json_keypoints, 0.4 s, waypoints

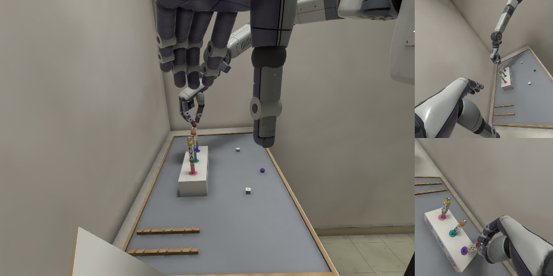R 559 -338 188, -1 0 -100, 94 35 -1, 3, tips 15 37 124, 24 56 125, 7 55 125, -10 41 57, -22 41 52. L 479 151 364, 11 -23 -97, -40 88 -26, 96, tips 15 12 123, 21 -106 124, 4 -106 125, -13 -107 122, -28 -104 102. Base. Camera 493 349 408, 3 -92 -39, -100 -1 -7
{"right": {"points": [560.2, -338.2, 307.8, 548.5, -342.0, 187.9, 570.1, -333.9, 187.8], "thumb": [15.1, 37.3, 124.1], "index": [23.6, 55.9, 125.0], "middle": [6.6, 54.8, 125.0], "ring": [-10.2, 41.5, 56.7], "little": [-21.8, 41.3, 51.7]}, "left": {"points": [465.4, 178.5, 479.7, 455.3, 201.6, 348.8, 501.7, 99.5, 378.7], "thumb": [15.0, 12.0, 123.1], "index": [21.1, -105.7, 124.2], "middle": [4.0, -106.2, 125.3], "ring": [-12.5, -106.9, 121.5], "little": [-28.1, -104.4, 102.2]}, "base": [0.0, 0.0, 0.000]}

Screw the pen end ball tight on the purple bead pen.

{"right": {"points": [561.4, -337.1, 308.7, 550.8, -334.5, 188.8, 570.4, -338.4, 188.7], "thumb": [16.6, 51.1, 118.6], "index": [22.1, 49.3, 122.5], "middle": [6.1, 48.1, 121.7], "ring": [-10.1, 42.2, 56.0], "little": [-21.6, 41.9, 50.9]}, "left": {"points": [465.7, 178.8, 479.2, 455.7, 201.9, 348.3, 502.0, 99.8, 378.1]}, "base": [0.0, 0.2, 0.000]}
